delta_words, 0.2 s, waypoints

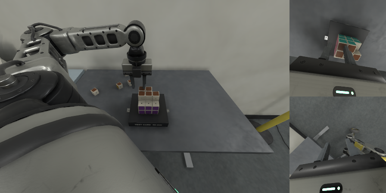R 441 237 -103, 0 100 0, -43 0 -90, 51. L -28 295 344, 0 100 0, 100 0 -2, 38. Base. Head 46 47. Camera 1248, 0 73 68, 100 0 0

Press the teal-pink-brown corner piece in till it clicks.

R right 0 L left 9 down 7 B500500500
